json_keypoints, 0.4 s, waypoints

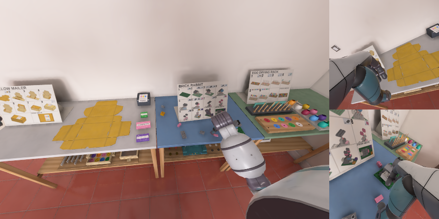R 492 -530 60, 14 2 -99, 9 -100 0, 33, tips 23 20 141, 24 93 138, 9 54 93. L 589 478 394, 1 0 -100, -100 0 -1, 36, tips 21 -30 154, 30 -86 154, 5 -87 154. Base. Camera 169 -26 711, 69 -23 -69, -32 -95 0
{"right": {"points": [476.0, -531.7, 178.4, 489.8, -503.3, 59.6, 494.8, -556.1, 59.4], "thumb": [23.3, 20.1, 140.5], "index": [24.0, 92.9, 137.8], "middle": [8.7, 54.2, 92.6]}, "left": {"points": [588.0, 478.5, 513.6, 561.2, 478.1, 393.3, 616.9, 478.3, 393.9], "thumb": [20.7, -30.2, 153.6], "index": [29.9, -86.0, 154.3], "middle": [5.4, -86.6, 154.2]}, "base": [0.0, 0.0, 0.000]}

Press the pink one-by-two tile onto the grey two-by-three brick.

{"right": {"points": [453.7, -523.2, 168.7, 492.3, -505.4, 53.9, 484.0, -553.4, 54.0], "thumb": [24.1, 24.8, 135.2], "index": [24.3, 91.7, 135.7], "middle": [8.6, 54.2, 92.7]}, "left": {"points": [587.8, 478.3, 513.8, 561.0, 477.9, 393.5, 616.7, 478.0, 394.0], "thumb": [20.8, -30.2, 153.7], "index": [29.9, -86.8, 154.3]}}
